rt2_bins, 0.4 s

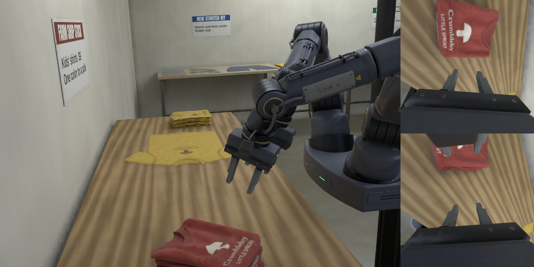R 432 240 221, 34 -9 -93, 79 -51 34, 43. L 500 344 220, 23 -28 -93, 79 -51 35, 44. Base. Camera 670 1191 588, -9 -96 -27, -99 11 -5

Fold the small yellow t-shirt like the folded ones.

0 128 128 128 128 128 128 155 128 128 128 128 128 128 152 128 37 128
